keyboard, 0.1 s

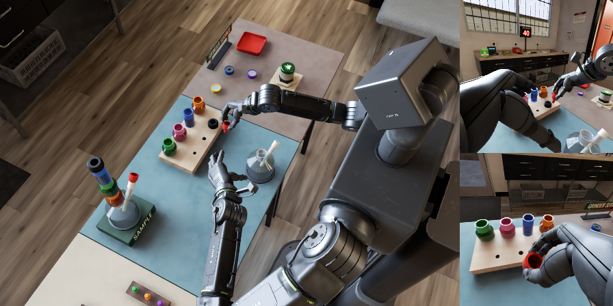R -13 1089 781, -40 85 -35, -50 13 86, 21, tips 13 21 104, 20 54 105, 5 56 105, -8 35 48, -18 35 43. L 4 995 567, 39 64 66, 69 26 -67, 81, tips 13 10 103, 18 -89 104, 3 -90 105, -11 -90 102, -24 -88 86. Base. Camera 1257, 0 85 52, 100 0 0

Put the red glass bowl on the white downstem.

R> d22 r4 w3 k3 e2 j1 x15
